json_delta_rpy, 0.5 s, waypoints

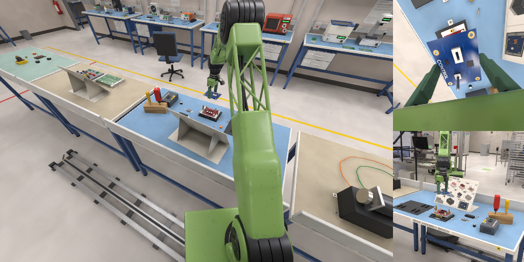R 978 -7 210, 0 0 -100, -79 61 1, 87. Base. Camera 19 189 852, 67 -5 -74, -8 -100 0

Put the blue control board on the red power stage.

{"arm": {"position": {"x": 5.5, "y": 4.7, "z": -103.6}, "rotation": {"roll": -0.1, "pitch": -0.2, "yaw": 4.8}, "grip": 0.74}}
